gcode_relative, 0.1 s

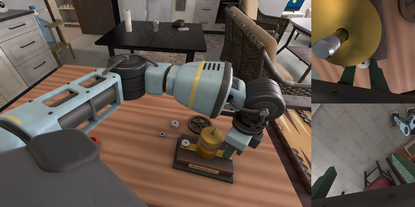R 14 -527 1052, 0 0 -100, 0 100 0, 110. L 517 33 880, 1 0 -100, 100 -4 1, 25. Base. Head 40 42. Camera 187 53 1293, 57 47 -67, 64 -77 0

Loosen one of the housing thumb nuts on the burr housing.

T2 G91 G1 X0.0 Y0.0 Z0.0 A0.0 B0.0 C-11.2 S39.6
